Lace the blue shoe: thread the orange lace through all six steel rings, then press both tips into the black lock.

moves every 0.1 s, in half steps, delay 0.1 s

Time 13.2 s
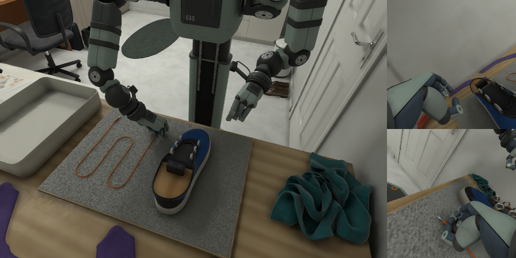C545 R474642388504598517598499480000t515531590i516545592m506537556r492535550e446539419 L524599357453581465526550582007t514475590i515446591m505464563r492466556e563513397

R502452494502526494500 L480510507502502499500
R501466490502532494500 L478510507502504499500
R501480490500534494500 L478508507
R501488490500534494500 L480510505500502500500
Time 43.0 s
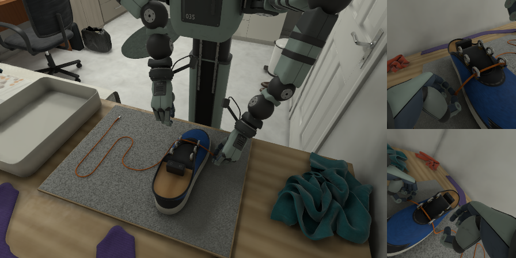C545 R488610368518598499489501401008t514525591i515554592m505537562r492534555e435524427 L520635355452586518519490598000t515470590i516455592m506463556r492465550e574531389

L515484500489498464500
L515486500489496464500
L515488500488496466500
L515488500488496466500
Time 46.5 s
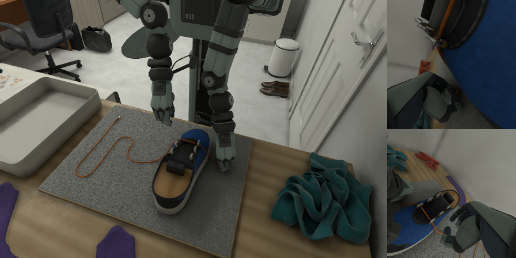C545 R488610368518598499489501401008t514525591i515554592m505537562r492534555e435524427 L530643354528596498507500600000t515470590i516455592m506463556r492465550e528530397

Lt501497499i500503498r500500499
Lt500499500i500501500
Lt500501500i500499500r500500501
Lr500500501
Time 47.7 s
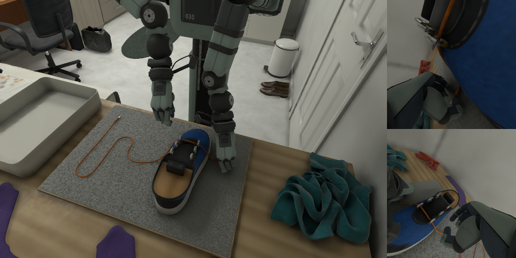C545 R488610368518598499489501401008t514525591i515554592m505537562r492534555e435524427 L530643354528596498507500600007t514475590i515447592m506464561r492466555e528530397

Lm500500501r500500501
hold
L501496502
L504478501
L511458499499500502500
L517450496497506512500
L519452497492512523500
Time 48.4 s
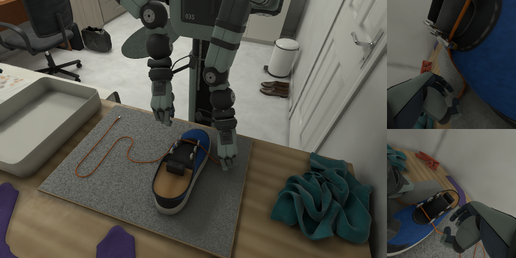C545 R488610368518598499489501401008t514525591i515554592m505537562r492534555e435524427 L531639353527596498507500600007t514475590i515447592m506464562r492467556e530526397

L519462497491516529500
R506500500 L517474496490516530500
R522500493 L516478496490514530500
R543502486 L516480496490514530500
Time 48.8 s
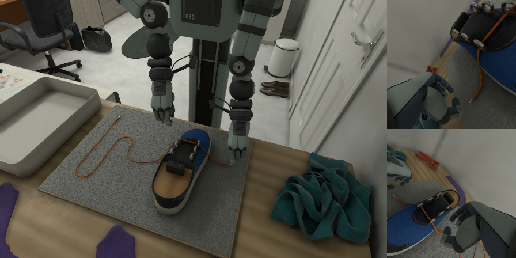C545 R488610368518598499489501401008t514525591i515554592m505537562r492534555e436524427 L534631352508599490517508598007t514475590i515447592m506464562r492466556e544517396

R565504482 L517482496490516530500
R581506476 L517480496490516530500
R586506473 L516480496490516530500
R585508475500502500500 L514482495490516530500
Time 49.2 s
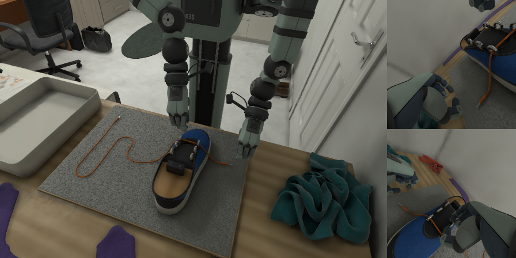C545 R501611363518598499489501401008t514525591i515554592m505537562r492534555e448526422 L537627351485597483525520595007t514475590i515447592m506464562r492466556e564517393

R579518475 L514480495490516530500
R572532477 L512480495490516530500
R561552481e569564487 L511482497490516530500
R549568486e549586488 L512482495488516530500
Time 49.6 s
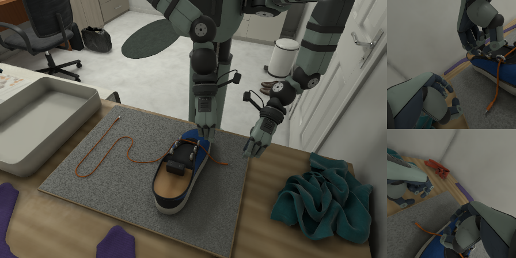C545 R517615358518598499488501401008t514525591i515554592m505537562r492534555e466533419 L539624349464591480529531590007t514475590i515447592m506464562r492466556e580525392

R534578490e527598492 L512480495488516530500
R520580495e518596494 L511482497490514530500
R509568498e512578501 L508486500493510521500
R501552502e505558503 L504492501495506511500
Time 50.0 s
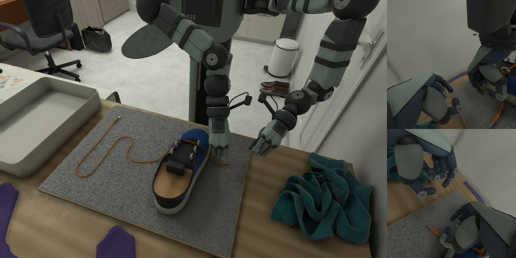C545 R528632355518598499488501401007t514525591i515554592m505537562r492534555e473552417 L542619347440577479531547583007t514475590i515447592m506464562r492466556e592536393

R497530503e503536503 L499494502
R495514503
hold
R499500504499500502500
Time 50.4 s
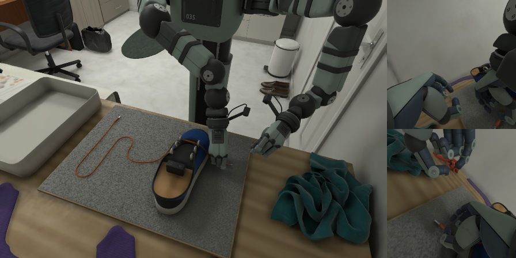C545 R528640355518598499488501401007t514525591i515554592m505537562r492534555e473560418 L542618347436574479530550581007t514475590i515447592m506464562r492466556e594538393

hold
hold
R498496501
hold
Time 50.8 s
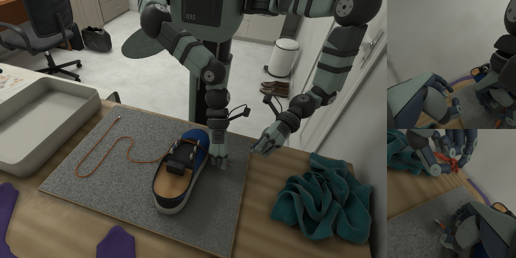C545 R528640355517599499488501401007t514525591i515554592m505537562r492534555e474560418 L542618347436574479530550581007t514475590i515447592m506464562r492466556e594538393

L497498503
L495498503
hold
hold
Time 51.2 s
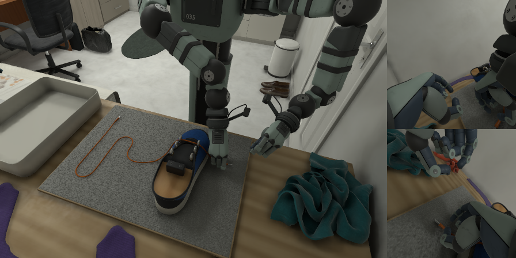C545 R528640355517599499488501401007t514525591i515554592m505537562r492534555e474560418 L542618347436574479530550581007t514475590i515447592m506464562r492466556e594538393

hold
R498512506499498498500
R498522506e493524502 L499498504
R498518506e497526503
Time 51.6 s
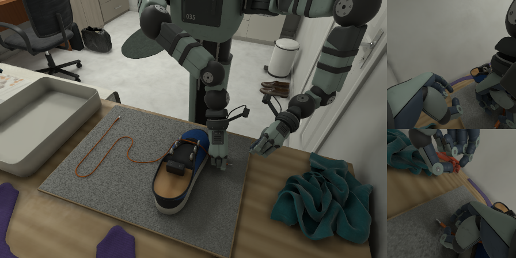C545 R528642355518598498489500401007t514525591i515554592m505537562r492534555e474560418 L542618347436574479530550581007t514475590i515447592m506464562r492466556e594538393

R499508504e497516503
R497502503500498500500
hold
hold
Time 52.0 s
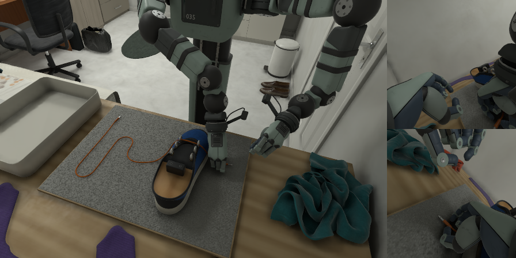C545 R528644355518598499490501401007t514525591i515554592m505537562r492534555e472564418 L542618347436574479530550581007t514475590i515447592m506464562r492466556e594538393

hold
hold
Rt500502500i500496500
Rt500504500i500494500
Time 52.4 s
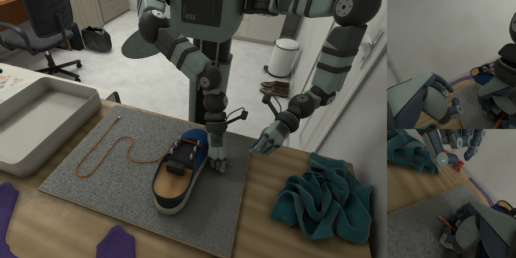C545 R528644355518598499490501401007t514525591i515554592m505537562r492534555e472564418 L542618347436574479530550581007t514475590i515447592m506464562r492466556e594538393

hold
Ri501494500
Rt500502500i501494499
Rt500502500i501494499
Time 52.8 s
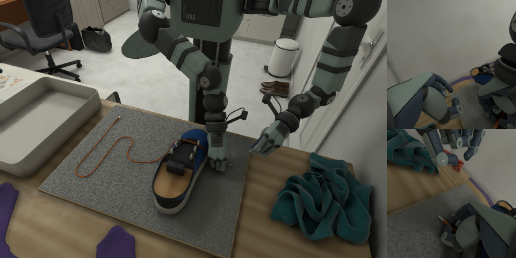C545 R528644355518598499490501401001t514529591i515548592m505537562r492534555e472564418 L542618347436574479530550581007t514475590i515447592m506464562r492466556e594538393

Rt500503500
Rt500500499i500498499
Rt501503498i501496498m500500498r500500499
Rt501504498m500500497r500500497
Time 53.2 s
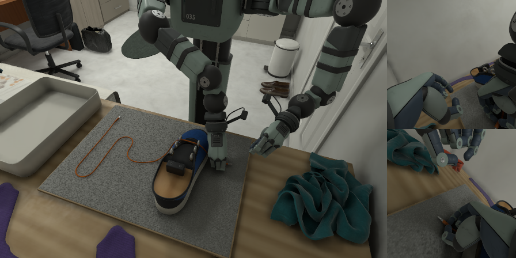C545 R528644355518598499490501401000t514530591i516544592m505537562r492534555e472564418 L542618347436574479530550581007t514475590i515447592m506464562r492466556e594538393

hold
Rm500500497
Ri500496498r500500498
Rm500500497r500500498
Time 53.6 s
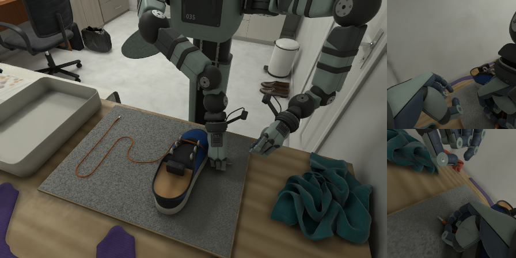C545 R528644355518598499490501401000t515530591i517544592m505537558r492534552e472564418 L542618347436574479530550581007t514475590i515447592m506464562r492466556e594538393

hold
hold
Rr500501499
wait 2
R501480502
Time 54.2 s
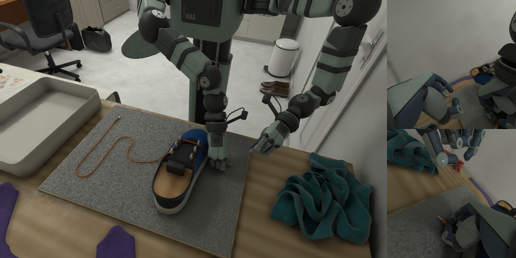C545 R528644355518598499490501401000t515530591i516543592m505537556r492535550e472564418 L542618347436574479530550581007t514475590i515447592m506464562r492466556e594538393

R501458502
R501440502496504499500
R499432504493508496500
R493436504489512493500
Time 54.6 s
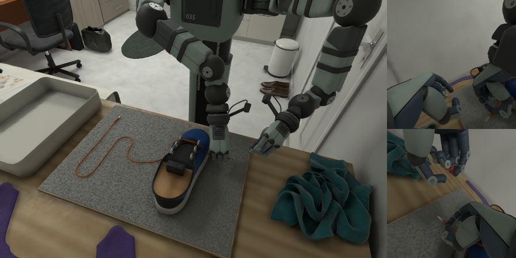C545 R528635355519598496488499401000t515530591i516543592m505537556r492535550e471559417 L542618347436574479530550581007t514475590i515447592m506464562r492466556e594538393

R489442503486518490500
R487450503482520489500
R486456505482520489500
R486458505482522489500e485500500
